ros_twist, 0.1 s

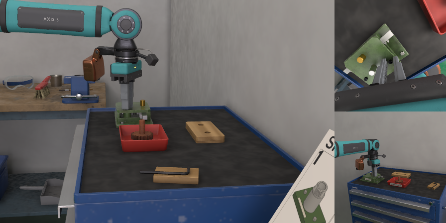R 690 -125 1019, 0 0 -100, -54 -84 0, 16. Camera 494 -1310 1277, 25 94 -23, 97 -25 1

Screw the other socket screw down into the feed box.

twist: {linear: {x: 0.001, y: -0.007, z: -0.001}, angular: {x: 0.00, y: 0.00, z: -1.32}}
gripper: {position: 0.000}
